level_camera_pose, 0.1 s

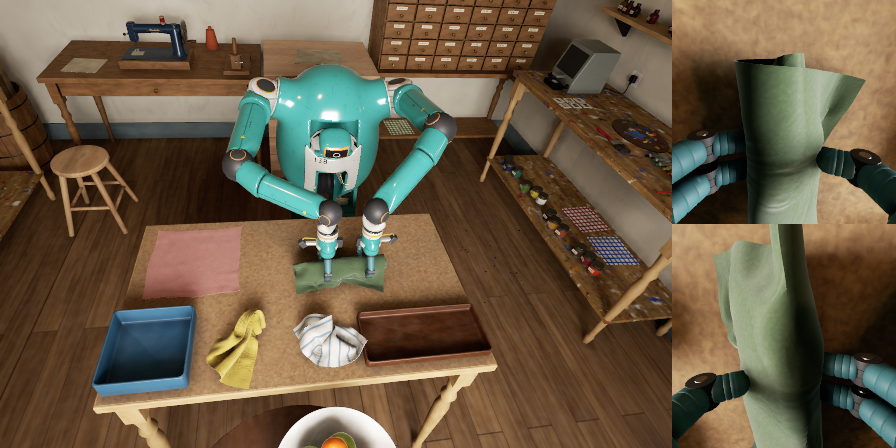R 32 952 795, 0 100 0, -13 0 99, 48, tips 0 -33 131, 12 32 132, -12 32 132. L 158 953 815, -2 100 0, 14 0 -99, 45, tips 0 32 130, 12 -31 132, -12 -31 132. Base. Camera 1000, 5 69 72, 100 -7 0
R508738449500600500487500599048t500500500i500500500m500500500 L539738454498600500514500401045t500500500i500500500m500500500 B500500500

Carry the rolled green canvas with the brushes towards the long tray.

R508738449500600500487500599033t500505498i500496499m500496499 L539738454498600500514500401031t500496499i500502499m500503499 B501505500
